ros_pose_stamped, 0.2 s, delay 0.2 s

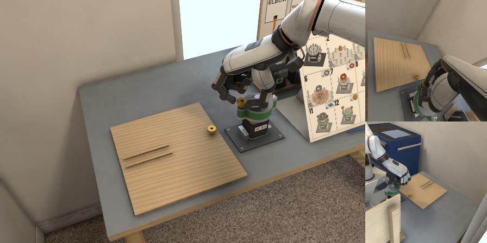R 570 -110 122, 1 -2 -100, 85 53 0, 13, tips 24 42 154, 25 91 157, 9 62 105, -14 57 94, -31 56 84. Camera 107 315 635, 65 -35 -67, -53 -85 -7
pose: {position: {x: 0.5702, y: -0.1102, z: 0.1220}, orientation: {x: 0.484, y: 0.875, z: -0.007, w: 0.009}}
gripper: {position: 0.0130}
thumb: {thumb_x: 0.0241, thumb_y: 0.0422, thumb_z: 0.1545}
index: {index_x: 0.0247, index_y: 0.0911, index_z: 0.1570}
middle: {middle_x: 0.0090, middle_y: 0.0617, middle_z: 0.1050}
ring: {ring_x: -0.0138, ring_y: 0.0568, ring_z: 0.0938}
little: {little_x: -0.0306, little_y: 0.0556, little_z: 0.0842}

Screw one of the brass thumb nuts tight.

pose: {position: {x: 0.5691, y: -0.1112, z: 0.1223}, orientation: {x: 0.576, y: 0.817, z: -0.002, w: 0.003}}
gripper: {position: 0.0000}
thumb: {thumb_x: 0.0254, thumb_y: 0.0545, thumb_z: 0.1504}
index: {index_x: 0.0269, index_y: 0.0772, index_z: 0.1517}
middle: {middle_x: 0.0091, middle_y: 0.0617, middle_z: 0.1020}
ring: {ring_x: -0.0140, ring_y: 0.0578, ring_z: 0.0902}
little: {little_x: -0.0297, little_y: 0.0555, little_z: 0.0822}
